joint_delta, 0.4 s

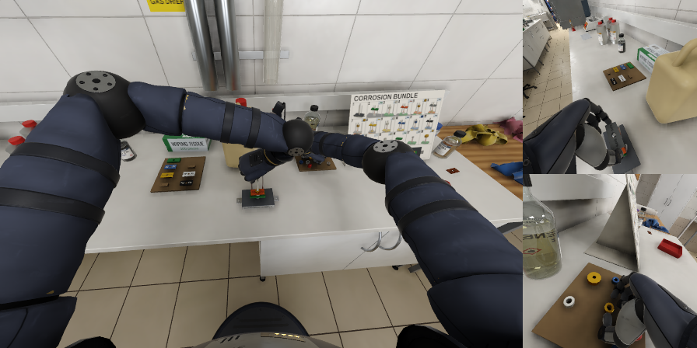R joints 84 12 -118 44 -117 72 -39, 743 -256 10, 37 1 -93, 5 -100 0, 16, tips 17 25 107, 17 68 108, 7 44 74, -10 40 66, -21 39 60. L joints 107 2 -107 94 -94 103 9, 514 3 168, 41 -11 -91, 4 -99 14, 31, tips 14 -14 124, 14 -75 125, 6 -44 66, -10 -42 58, -21 -41 53. Torso joints 681. Base. Camera 130 -2 562, 68 -2 -73, -3 -100 0

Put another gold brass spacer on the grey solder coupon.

R494497499493498495501493t500505500i500495500m500500500r500500500l499500500 L479496484501483486512485t500493499i501507499m500500500r499500501l501500500 B500500500
